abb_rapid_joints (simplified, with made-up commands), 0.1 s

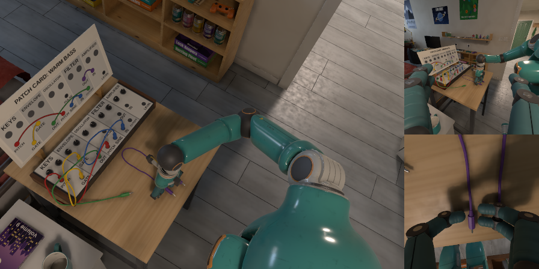R joints 40 48 -37 117 58 -104 166, 375 -211 7, 0 0 -100, -31 -95 0, 18, tips 0 -18 130, 12 17 130, -12 17 131. L joints 16 37 34 132 -62 78 -120, 326 207 350, 28 -96 -7, -96 -28 -2, 126, tips 0 75 145, 12 -74 147, -12 -74 147. Torso joints 474. Base. Camera 286 175 1071, 3 -51 -86, -93 -33 15
T_ROB_R: MoveAbsJ [40.0,48.0,-36.8,117.3,57.6,-103.6,165.9], v10, fine, tool0;
T_ROB_R: g_MoveTo 18.2;
T_ROB_R: Set_thumb [0.0,-18.2,129.8];
T_ROB_R: Set_index [11.5,17.4,130.3];
T_ROB_R: Set_middle [-11.5,16.9,130.6];
T_ROB_L: MoveAbsJ [16.4,37.2,34.2,132.2,-61.9,78.3,-120.2], v10, fine, tool0;
T_ROB_L: g_MoveTo 126.1;
T_ROB_L: Set_thumb [0.0,75.2,145.4];
T_ROB_L: Set_index [11.5,-74.1,146.5];
T_ROB_L: Set_middle [-11.5,-74.1,146.5];
Set_torso [474.3];
Set_base [0.0,0.0,0.0];

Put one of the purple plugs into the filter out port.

T_ROB_R: MoveAbsJ [39.4,47.8,-37.2,116.8,56.7,-102.8,165.5], v60, fine, tool0;
T_ROB_R: g_MoveTo 18.4;
T_ROB_R: Set_thumb [0.0,-18.6,129.2];
T_ROB_R: Set_index [11.5,18.3,130.3];
T_ROB_R: Set_middle [-11.5,17.4,130.6];
Set_base [-0.1,-0.1,0.0];
